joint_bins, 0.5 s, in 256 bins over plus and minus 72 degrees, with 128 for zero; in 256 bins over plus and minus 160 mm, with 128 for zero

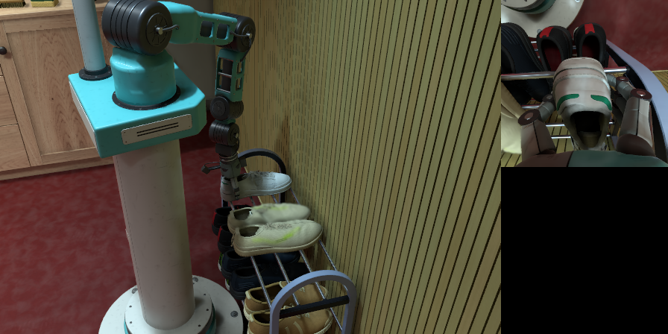R joints -30 104 96 5 -26 -47, 306 139 424, 11 -2 -99, 20 98 0, 57, tips 0 -39 121, 19 32 123, 0 33 123, -19 33 123. Camera -257 -1113 1471, 37 73 -57, 89 -45 0

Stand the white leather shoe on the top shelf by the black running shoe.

129 128 127 127 129 128 148 128 103 132 128 143 129 128 143 130 128 143 131
